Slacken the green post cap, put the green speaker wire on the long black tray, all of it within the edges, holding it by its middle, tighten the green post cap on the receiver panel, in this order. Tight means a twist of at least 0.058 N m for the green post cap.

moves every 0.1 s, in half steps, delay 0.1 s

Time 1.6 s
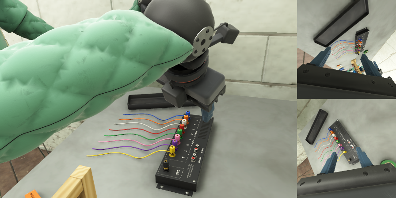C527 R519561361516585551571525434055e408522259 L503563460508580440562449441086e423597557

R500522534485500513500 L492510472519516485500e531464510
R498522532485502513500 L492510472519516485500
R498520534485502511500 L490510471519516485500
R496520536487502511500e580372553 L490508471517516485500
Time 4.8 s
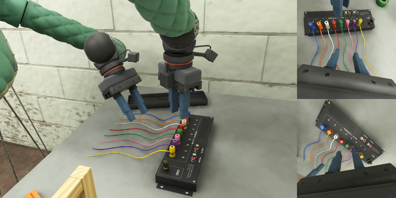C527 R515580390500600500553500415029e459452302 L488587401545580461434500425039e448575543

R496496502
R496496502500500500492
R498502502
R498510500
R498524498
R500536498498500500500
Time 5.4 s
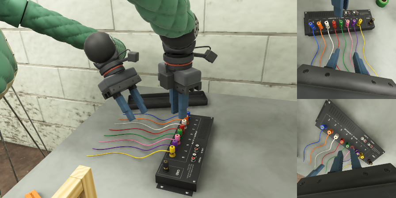C527 R515582390500600500553500415021e461453303 L488587401545580461434500425039e448575543

R500540500
R498536500500502500500
R496530500500508500500
R498522500500514500500
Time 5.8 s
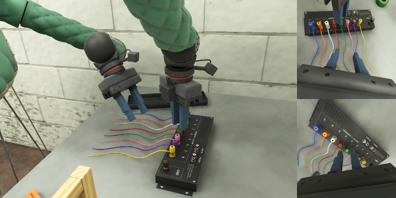C527 R515591390500600500552500415021e465456306 L488587401545580461434500425039e448575543

R498516502500516500500
R498510500500514500500
R498504500500510500500
hold
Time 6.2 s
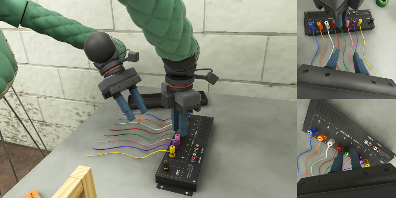C527 R515594390499600500543500410021e466457307 L488587401545580461434500425039e448575543

R496496502
R496496502500500498479
hold
hold
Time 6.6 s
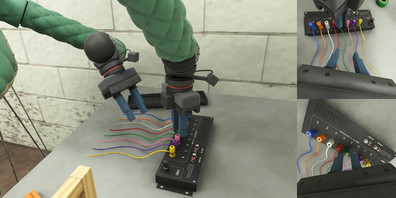C527 R515594390500600500542500409021e466456307 L488587401545580461434500425039e448575543

hold
hold
hold
R498496502500456500500e506520494 L498504500500500500479
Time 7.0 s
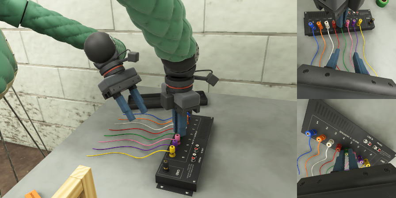C527 R515594390500600500542500409012e466456307 L488587401545580461434500425039e448575543

R498496502500410500500 L502512500
R498496502500390500500 L504524498500498498500
R496496502500388500500 L508534495
R496496504500386500500e506524494 L508540495498498500500
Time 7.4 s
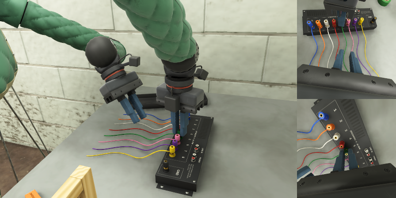C527 R515594390500600499591499458012e466459305 L489592400546580461435500424018e447578542

R496496504500386500500 L506538498498498500500
R496496504500388500500 L502532500
R496496504500392502500 L500526500
R496496504500430502500 L500520500
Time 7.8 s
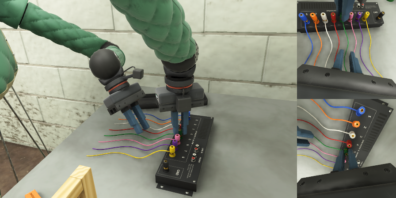C527 R515594390501600499593500537012e465461303 L491599399546580461436500424018e444581542

R496496504502474500500 L498516500e498502498
R496496502502494500500e506516498 L498512502
L498508502
hold
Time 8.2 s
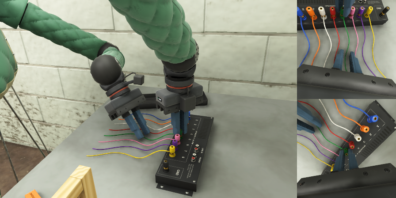C527 R515594390501600499588500547012e465462302 L491603400546580461435500424018e443582543

hold
R496496504 L498500500500498500482
hold
hold
hold
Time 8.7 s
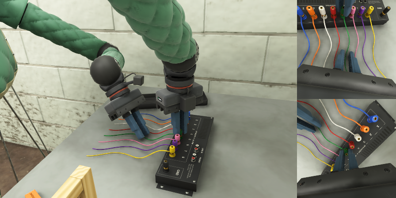C527 R515594390501600499588500547012e465462302 L491603399547579461436500423001e443582542

L498498502
L496494502
L492486503
L488474505
L482466507
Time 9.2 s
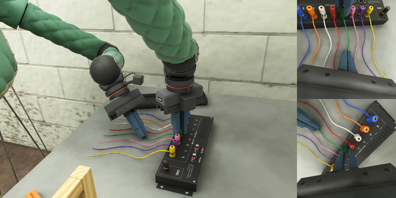C527 R515594390500600499588500547012e465462302 L490601400547580461436500423000e443582543

L478462508
L477464510
L475464510
L475464510
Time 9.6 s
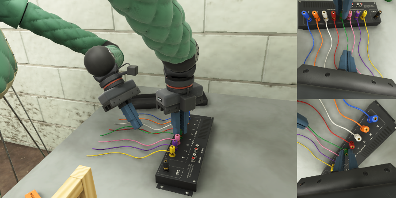C527 R515594390501600499588500547012e465462302 L486594401547580461436500423000e444580544

L475462510
L477456510e514480501
L478450508
L482446505
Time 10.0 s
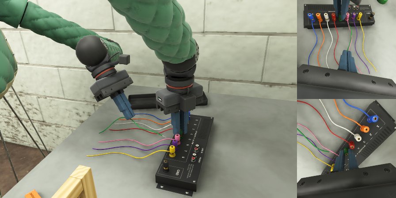C527 R515594390501600499588500547012e465462302 L481586403547579461436500423000e447576545

L484448505
L488456505
L492470503
L494482502
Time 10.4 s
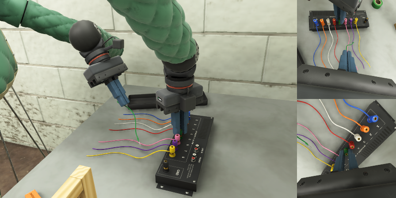C527 R515594390501600499588500547012e465462302 L479577404547580461436500423000e449573544

hold
hold
L498496500
hold
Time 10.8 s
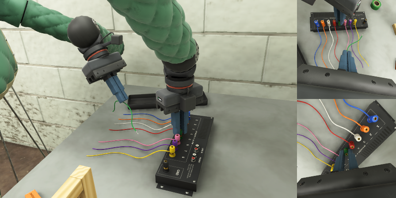C527 R515594390501600499588500547012e465462302 L479576404547580461436500423000e449573544

hold
hold
hold
hold
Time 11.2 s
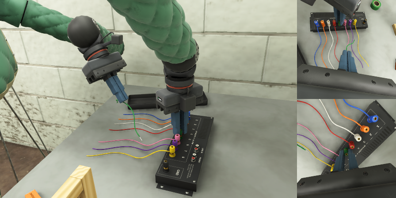C527 R515594390501600499588500547012e465462302 L479576404546580461436500423000e449573544

hold
hold
hold
hold
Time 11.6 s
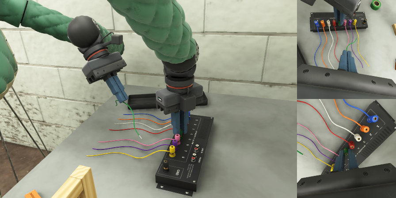C527 R515594390501600499588500547012e465462302 L479576404546580461436500423000e449573544

hold
hold
L501496510500496500500
L506496522498490502500
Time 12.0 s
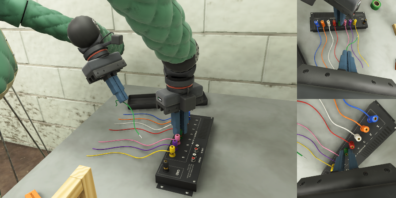C527 R515594390501600499588500547012e465462302 L479576404547580461436500423000e449573544

L515494541496482502500
L524492558496472504500
L533490578494462506500
L538490588492456507500e477510540
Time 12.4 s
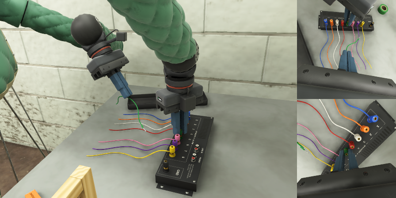C527 R515594390501600499588500547012e465462302 L483575414550580467450496414000e445575550

L541492593493452509500e475510540
L545492597493448509500e474512536
L551498593493448509500e476514528
L554504584493450509500e479516519
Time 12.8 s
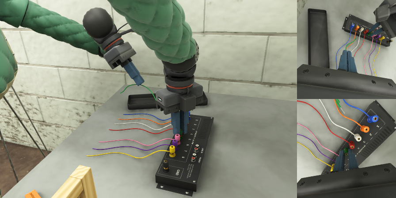C527 R515594390501600499588500547012e465462302 L492574433554582481483488402000e440577558

R496496502 L558512578493450509500e483518511
L559516572492450507500e486518503
L557516564494456506500e490514499
L546514553494464506500e494510496
